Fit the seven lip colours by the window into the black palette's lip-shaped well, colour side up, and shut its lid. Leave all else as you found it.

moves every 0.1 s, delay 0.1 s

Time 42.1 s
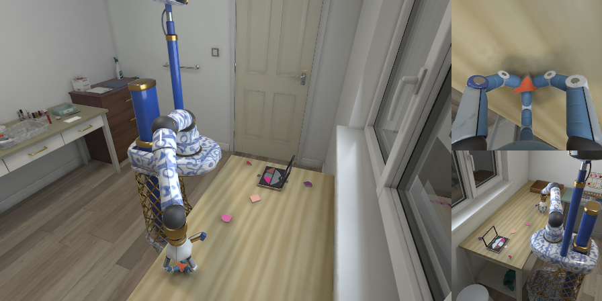C530 R459700386500600500497500400020t500482633i516509634m484509634e443593452

Rt500501498i496498497m504498497
Rt500500498i498499497m503498497
Rm503499498
Ri498499499
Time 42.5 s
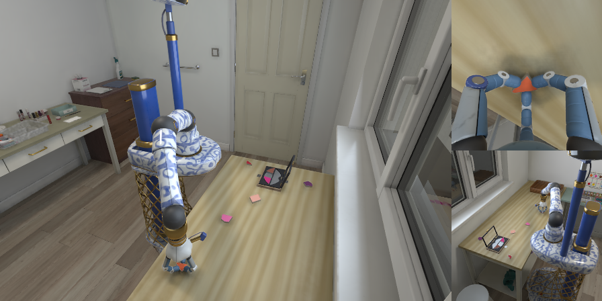C530 R459700386500600500497500400020t500481632i516509632m485508632e443593452

hold
R500499500t500501500m502499499
R500492500
R501482501
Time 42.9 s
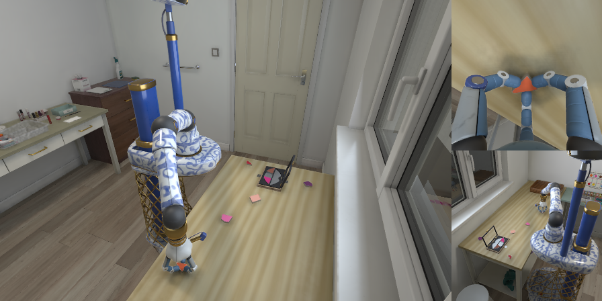C530 R459699386500600500497500400021t500481632i516509632m485508632e443592452

R504470506
R510463513500498500500
R522467525500494500500t500502499
R532476537500491500500i497499498m503498498e507464520
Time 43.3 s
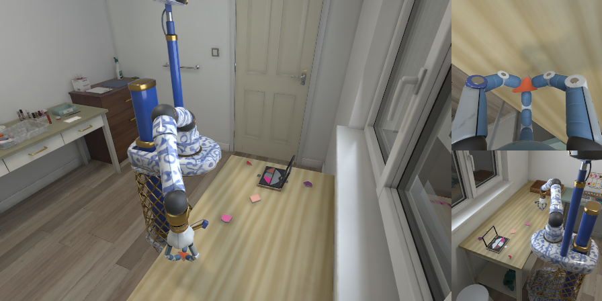C530 R464685392500600499501499400020t500481632i516509632m485508632e445578458

R537487544501489500500e510470519
R539495546501487500500e514475517
R540499546501486500500e516479515
R539500546501485500500e516483515
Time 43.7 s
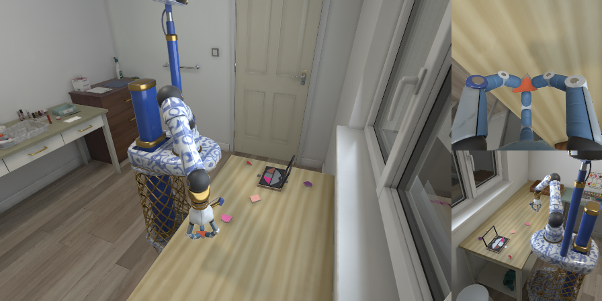C530 R481681412500600499520499402020t500481632i516509632m485508632e450566466

R539500547501484500500e517485515
R540499547501483500500e518487514
R539499546501482500500e518489513
R539500546501481500500e519491512
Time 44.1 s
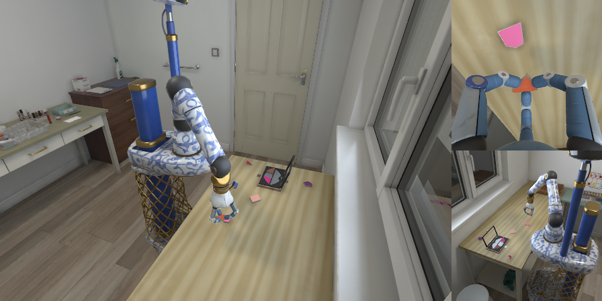C530 R498681432500600500545500410020t500481632i516509632m485508632e459560473

R539500546500482500500e520493512
R539500547500482500500
R538500547501481500500
R539500546501481500500
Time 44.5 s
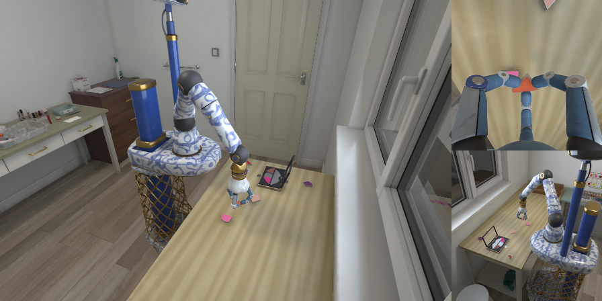C530 R518681455499600500571500429020t500481632i516509632m485508632e469557478

R538500545501482499500
R539499547501482499500
R539499547500483500500e524504511
R539500546500484500500
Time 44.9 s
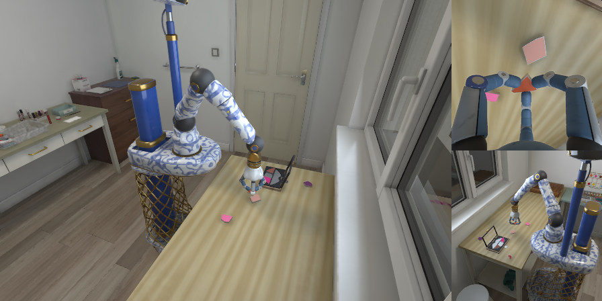C530 R533681473500600500586500448020t500481632i516509632m485508632e480558484

R538500546501484500500
R538500546500485500500
R538502547500487499500
R537506546501488499500
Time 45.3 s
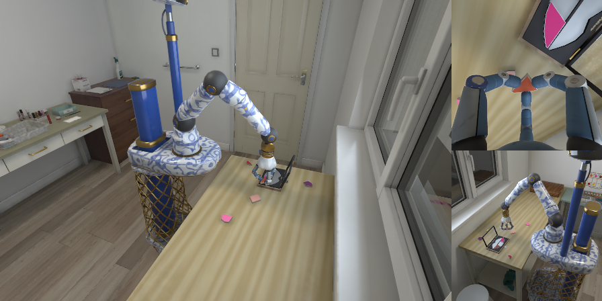C530 R550682494499600500595500469020t500481632i516509632m485508632e493562490

R532515538501490499500e529520509
R525523529500493499500i498498499e527523506
R513523516500496499500e520518504
R504520505
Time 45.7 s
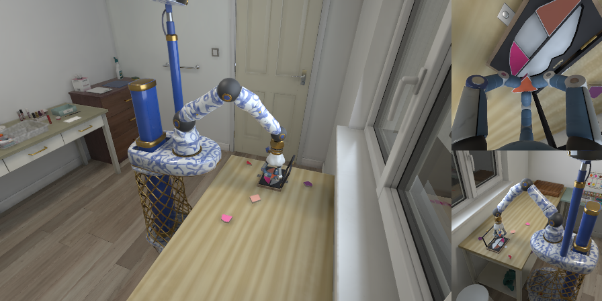C530 R561690507500600500598500481020t500481632i516508632m485508632e505571494

R500511500
hold
hold
hold
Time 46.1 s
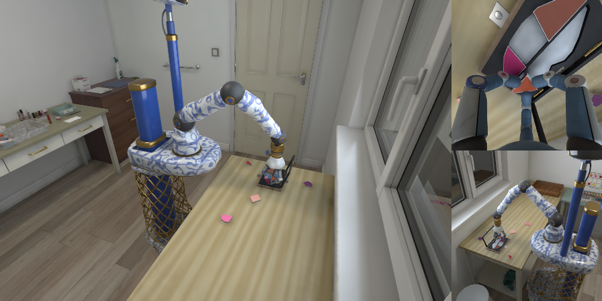C530 R561693507500600500598500481020t500481632i516508632m485508632e506572494

hold
hold
R500503501500501500500
R501506502
R501506501
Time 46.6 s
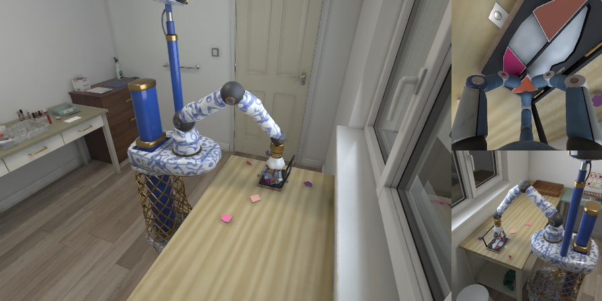C530 R562695507500600500598500480020t500481632i516508632m485508632e507573494

R500505500
R500504499
R500503499
R499502499
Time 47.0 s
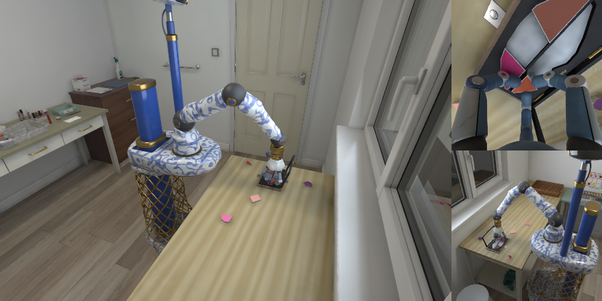C530 R562696507500600500598500480020t500481632i516508632m485508632e507574494

R498502498
R498502497
R498501497
R498501498
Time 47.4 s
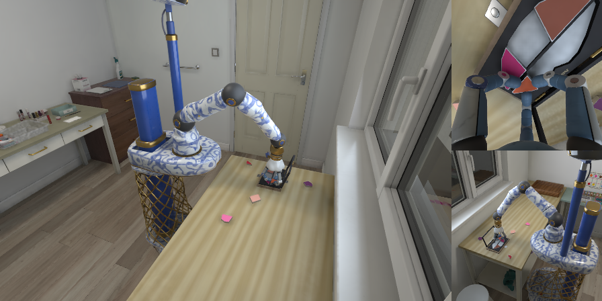C530 R561696506500600500598500480020t500481631i516508632m485508632e507574493

R498501498
hold
hold
hold
R499502499t500501500i498499499m502498499
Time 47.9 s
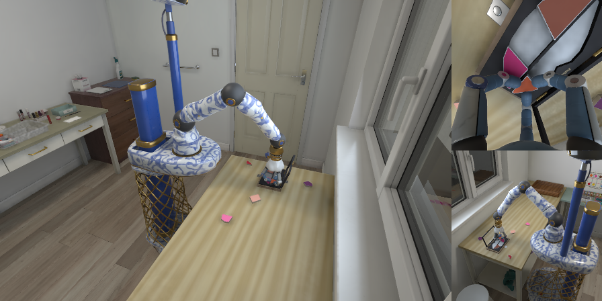C530 R561696506500600500598500480020t500481631i516508632m485508632e507574493

Ri499500500m501499500
Rt500499500i501500500m499500500
R500499499t500498501i501500500m499501500
R500493499500499500500t500497501i502501500m498501500
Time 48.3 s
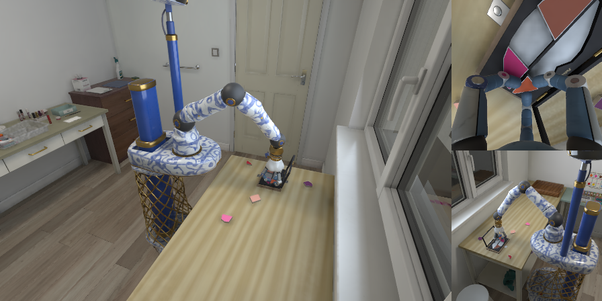C530 R561696506500600500598500480022t500481631i517509633m484509633e507574493

R499486498500497500500t500497500i502501499m498501499
R494477494500493500500t500494500i506503500m494503500
R488473487500489500500t500489501i510506500m490506500
R478477475500485500500t500488505i512508505m488507505
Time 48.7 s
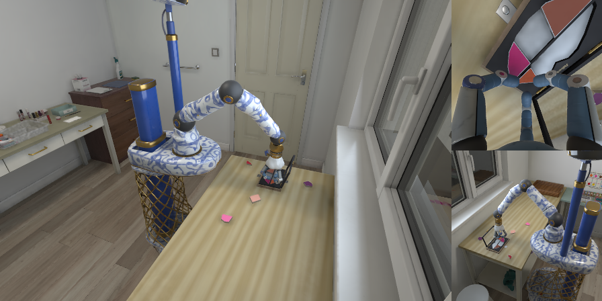C530 R558687503500600500599500490035t500474632i522512632m479512632e500568491

R470486466500483500500e467487478
R465493461500482501500e466492476
R465499460500482501500m498502501e468495478
R468504464500484500500e473498480
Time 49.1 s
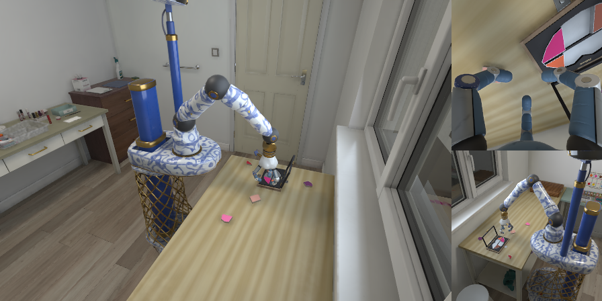C530 R545684489500600500599500514054t500465636i531518637m470517637e486563482

R472508469499486500500e478502482
R480513478499490501500t500499500e489506486
R491515489500494501500
R497510496
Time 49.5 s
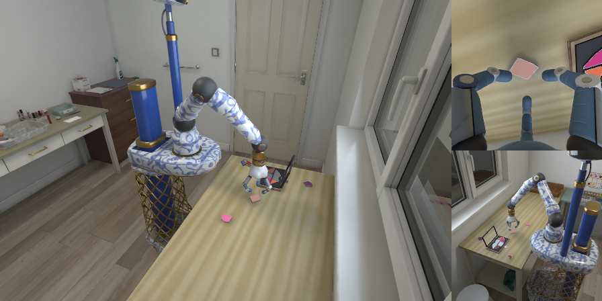C530 R535688477500600500595500532055t500465636i531518637m470518637e480566475

R499504499
hold
hold
R500506501
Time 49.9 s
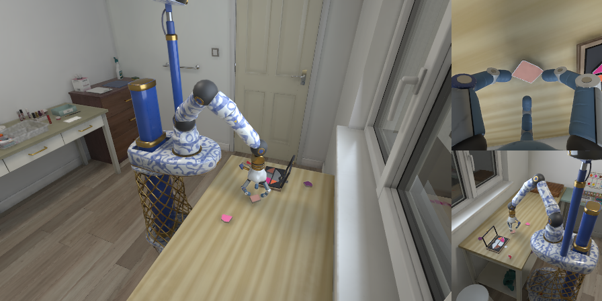C530 R534690477500600500594500533055t500464636i531518637m470518637e480566475

R500512502500501500500
R500517503500502500500
R500520503
R500517501500501500500
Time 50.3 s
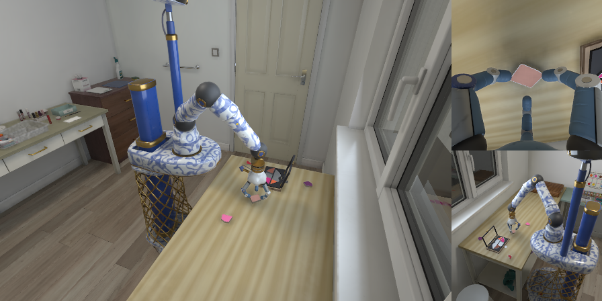C530 R534697478500600500595500531055t500464636i531518637m470518637e485570474

R500512500
hold
R500501501
hold
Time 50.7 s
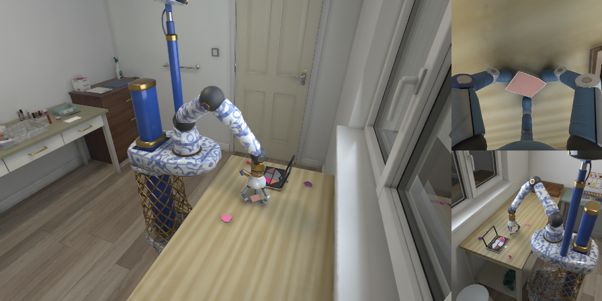C530 R534700478500600500595500531055t500465637i531518637m470518637e486572474

Rt500500501
Rt500502499i498499497m502499497
R499500500t500505496i496498496m504497496
Ri496498496
Ri496498498m504498498
Rt500499502i499500500m500500499
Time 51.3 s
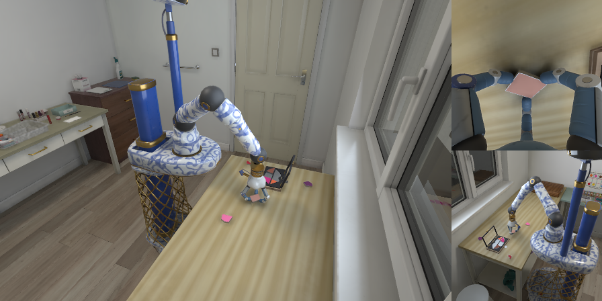C530 R534700478500600500595500531047t500468633i528516633m473516633e486572474

Rt500500503i497498499m503498499
Rt500501502
Rt500502499i495497498m505498498
Rt500504497m505498498
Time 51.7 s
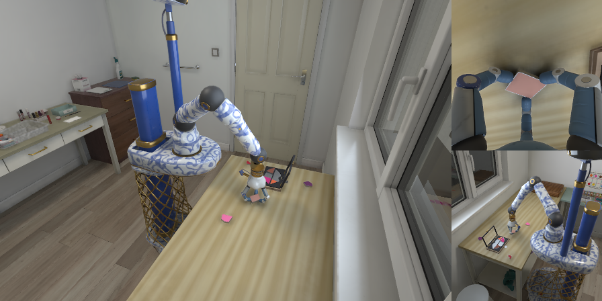C530 R534700478500600500595500531047t500468636i527515633m473515633e486572474

Ri495498498
Rt500503498
hold
Rt500502499
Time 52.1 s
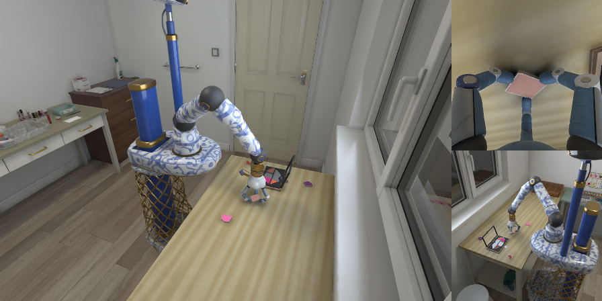C530 R534700478500600500595500531046t500469634i527515633m473515633e486572474

hold
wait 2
R499492500
R500483501500498500500
R503473507500493500500
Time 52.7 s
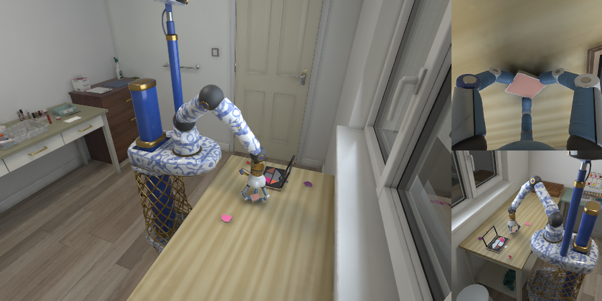C530 R534696478500600500595500532046t500469634i527515633m473515633e484569475

R507467515500487500500
R514471529500483500500
R521479542500481500500e509494513
R525488549500480500500e518501513
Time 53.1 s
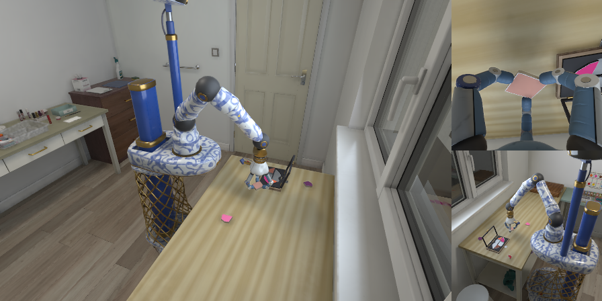C530 R540684490500600500584500554046t500469634i527515633m473515633e484563480

R525496551500479500500e524506513
R525501552500478500500
R525505551500479500500
R521512544501481500500
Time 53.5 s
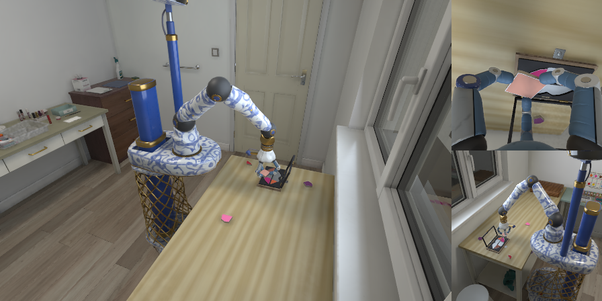C530 R551684513500600499562501578046t500469634i527515633m473515633e496567487

R516518534501484500500
R509520519500489499500
R503518507500493499500
R500510501t500501499i494498497m505497497
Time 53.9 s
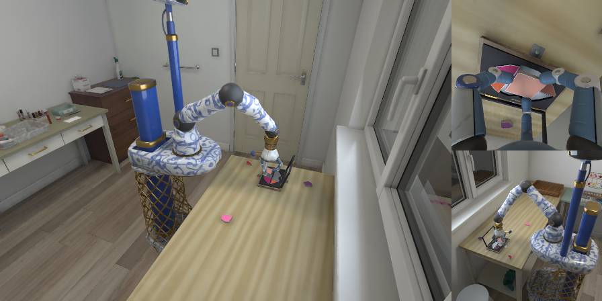C530 R556692522500600500547501588046t500469634i527515633m473515633e505574490

hold
R500500500
hold
hold
R500503500500498500500
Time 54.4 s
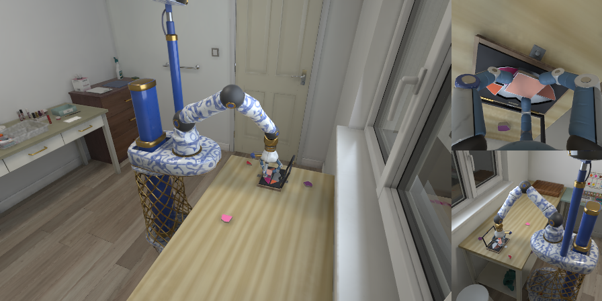C530 R556693522500600500546500589046t500468634i526515632m473514632e506575490

R500506501500497500500e503507497
R501507501
R500505500
R500504500
